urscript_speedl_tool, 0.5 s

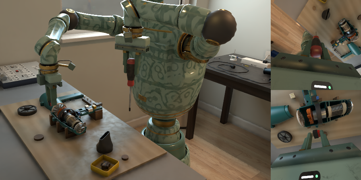R -309 449 971, 0 100 0, 63 0 -78, 29. L -2 295 920, 0 100 0, -92 0 38, 29. Base. Camera 586, 1 37 93, 100 -4 0

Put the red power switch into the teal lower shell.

speedl(in_tool([0.087, 0.014, 0.001, 0.00, 0.00, -0.02]), a=5) # right
rq_move(200) # right
speedl(in_tool([0.000, 0.000, 0.000, 0.00, 0.00, 0.00]), a=5) # left
rq_move(252) # left
set_base([0.000, 0.000, 0.000])
